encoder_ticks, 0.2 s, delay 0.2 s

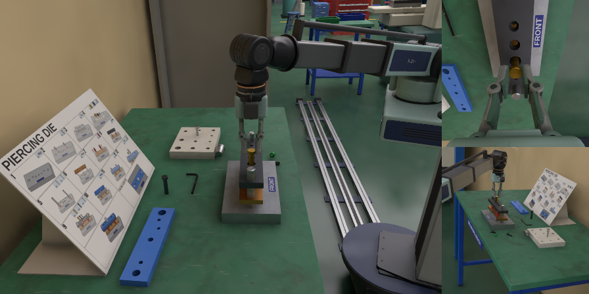R joints -59 101 152 154 0 -101 129, 435 646 162, -1 0 -100, -94 -35 0, 19. Torso joints 614. Base. Camera 175 1352 556, 39 -80 -46, -91 -42 -4
1376,3197,152,154,2052,898,3515,19,614,0,0,2048

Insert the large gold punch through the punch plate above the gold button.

1376,3187,151,153,2052,909,3515,11,614,0,0,2048
